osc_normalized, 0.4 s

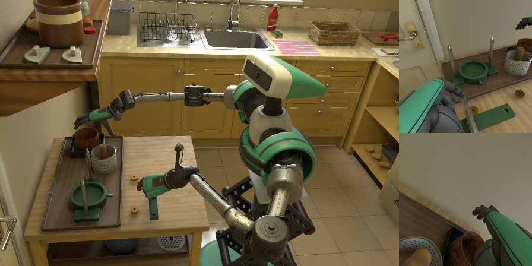R 710 -255 142, 20 -2 -98, 97 -10 20, 96, tips 15 -36 107, 21 130 107, 4 130 109, -12 129 106, -29 120 90. L 469 109 152, 1 -51 -86, -100 -2 0, 59, tips 15 5 125, 15 -94 126, 7 -45 63, -10 -43 56, -22 -42 51. Base. Camera 492 1120 1078, -14 -82 -56, -99 12 8

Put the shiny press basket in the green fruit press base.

[-0.226, 0.322, -0.079, -0.003, 0.005, 0.166, -1.00, 0.000, 0.000, 0.000, 0.000, 0.000, 0.000, 0.000, 0.000, 0.000, 0.000, 0.000, 0.000, -0.003, 0.013, -0.014, 0.000, 0.000, 0.000, 0.000, 0.000, 0.000, 0.09, 0.000, 0.000, 0.000, 0.000, 0.000, 0.000, 0.000, 0.000, 0.000, 0.000, 0.000, 0.000, 0.000, 0.000, 0.000, 0.000, 0.000, 0.000]
